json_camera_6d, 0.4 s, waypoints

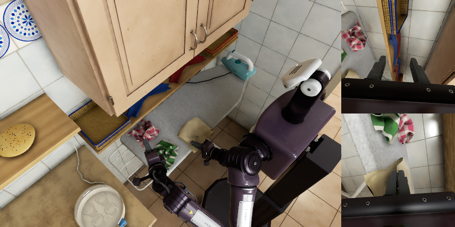R 130 172 1381, -78 -33 54, -10 -78 -62, 3. L -100 140 1006, -36 -57 74, -12 -76 -64, 51. Base. Camera 2140, -2 -58 -81
{"right": {"position": [0.130, 0.172, 1.381], "rotation": [-0.624, 0.530, -0.575, -0.097, -0.782, -0.615], "gripper": 0.003}, "left": {"position": [-0.100, 0.140, 1.006], "rotation": [-0.925, 0.319, -0.208, -0.116, -0.757, -0.644], "gripper": 0.051}, "base": [0.000, 0.000, 0.000]}

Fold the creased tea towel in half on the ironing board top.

{"right": {"position": [0.141, 0.187, 1.383], "rotation": [-0.625, 0.623, -0.471, -0.198, -0.710, -0.676], "gripper": 0.000}, "left": {"position": [-0.100, 0.140, 1.006], "rotation": [-0.924, 0.325, -0.202, -0.125, -0.755, -0.643], "gripper": 0.051}, "base": [0.000, 0.000, 0.000]}
